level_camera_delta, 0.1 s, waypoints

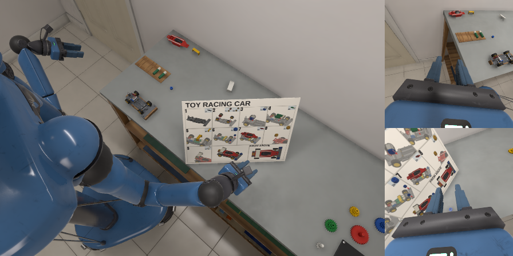R 186 851 242, 66 57 50, 61 -1 -80, 31. L -540 853 805, 73 57 38, 46 0 -89, 35. Base. Camera 1002, -2 90 43, 100 2 0

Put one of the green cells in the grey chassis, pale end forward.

R501501499500500500500 L501499499499501501500 B508552483
